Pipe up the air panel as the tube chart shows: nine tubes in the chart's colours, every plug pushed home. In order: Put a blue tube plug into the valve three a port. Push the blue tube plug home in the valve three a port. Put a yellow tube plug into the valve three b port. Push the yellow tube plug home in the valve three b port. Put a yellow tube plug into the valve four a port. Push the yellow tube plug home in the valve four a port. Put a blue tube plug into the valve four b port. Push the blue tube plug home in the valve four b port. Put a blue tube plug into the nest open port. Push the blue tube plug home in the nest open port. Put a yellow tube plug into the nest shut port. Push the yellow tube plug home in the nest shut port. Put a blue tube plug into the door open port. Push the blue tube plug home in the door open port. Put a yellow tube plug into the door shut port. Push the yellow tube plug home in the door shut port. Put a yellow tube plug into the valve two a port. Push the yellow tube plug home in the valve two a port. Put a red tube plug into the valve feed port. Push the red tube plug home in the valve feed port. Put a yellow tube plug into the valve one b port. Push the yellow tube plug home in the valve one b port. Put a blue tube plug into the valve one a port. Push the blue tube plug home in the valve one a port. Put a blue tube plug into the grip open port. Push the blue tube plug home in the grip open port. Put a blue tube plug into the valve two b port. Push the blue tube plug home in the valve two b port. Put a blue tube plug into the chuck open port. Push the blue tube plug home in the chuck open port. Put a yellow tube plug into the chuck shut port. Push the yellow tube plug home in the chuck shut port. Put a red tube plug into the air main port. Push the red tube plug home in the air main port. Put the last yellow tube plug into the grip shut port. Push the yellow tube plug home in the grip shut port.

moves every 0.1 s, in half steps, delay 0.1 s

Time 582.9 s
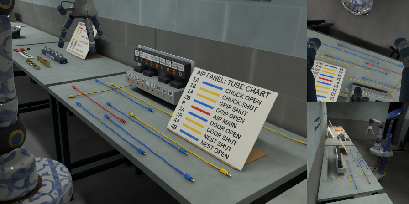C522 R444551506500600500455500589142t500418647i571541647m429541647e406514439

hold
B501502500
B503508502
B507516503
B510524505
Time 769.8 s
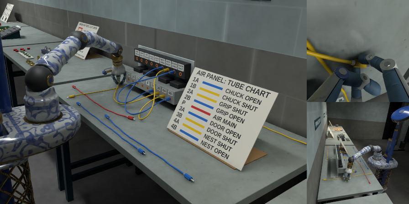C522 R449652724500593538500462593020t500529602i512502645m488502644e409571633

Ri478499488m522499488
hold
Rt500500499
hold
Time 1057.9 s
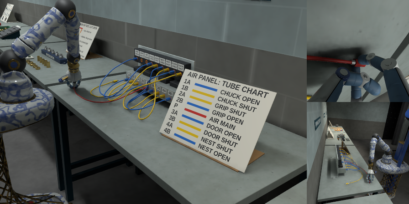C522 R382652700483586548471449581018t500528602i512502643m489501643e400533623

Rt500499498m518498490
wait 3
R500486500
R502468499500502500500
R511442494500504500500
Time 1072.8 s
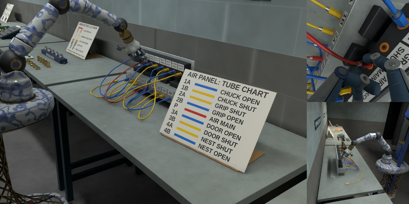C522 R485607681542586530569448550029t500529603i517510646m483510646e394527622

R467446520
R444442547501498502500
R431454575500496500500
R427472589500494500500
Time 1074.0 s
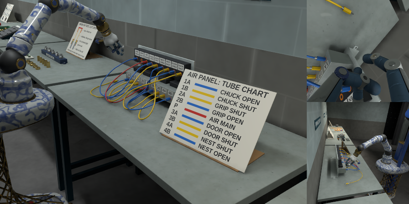C522 R447607723539586533564449557029t500529603i517510646m483510646e376529640

R466606550503492501500
R480612539
R492608526500496500500
R498596518
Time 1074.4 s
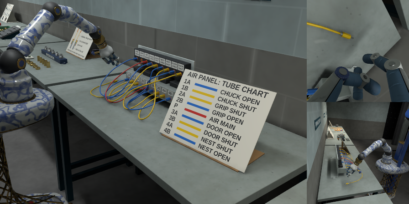C522 R439628734537586536562449560029t500529603i517510646m483510646e376540650

R503570509502498499500
R504542505502498499500
R503518501
hold
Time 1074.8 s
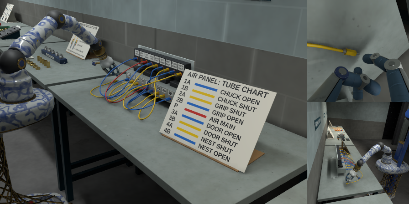C522 R439644737536586536560449561029t500529603i517510646m483510646e378550656

hold
hold
hold
hold
R496510495502502499500
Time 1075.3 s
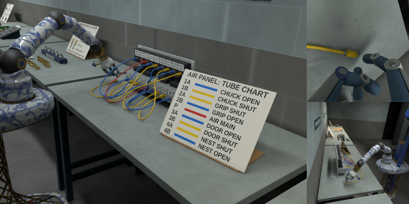C522 R439644737536586537560448561029t500529603i517510646m483510646e378550656

R493522492503502497500
R492532490501502497500
R494534489500504500500
R495528493
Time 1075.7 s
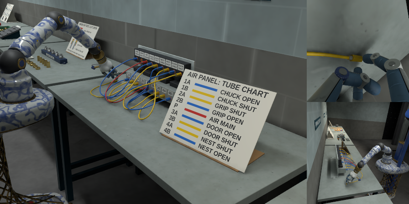C522 R438649735538585537561447560029t500529603i517510646m483510646e376550657

R499518498499500503500
hold
R502502499
hold
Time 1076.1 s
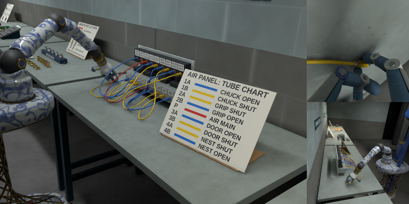C522 R438653735537586536562448559029t500529603i517510646m483510646e377552657

hold
R500500500
hold
Ri485491494m515491494
Ri483490492m517490492
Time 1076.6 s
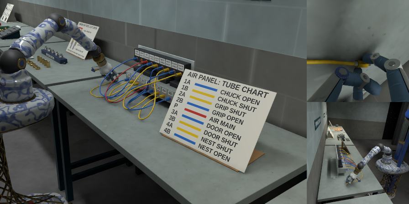C522 R438653735537586536562448559029t500529603i517510646m483510646e377553657

Ri483490491m516490491
Ri482492488m519492488
Ri481494488m520495488
Rm520497489
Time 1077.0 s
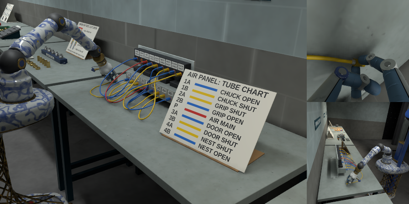C522 R438652735537585536561448559018t500529603i511502644m489500643e377552657

Rm519499489
Rt500499498
hold
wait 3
R499488498
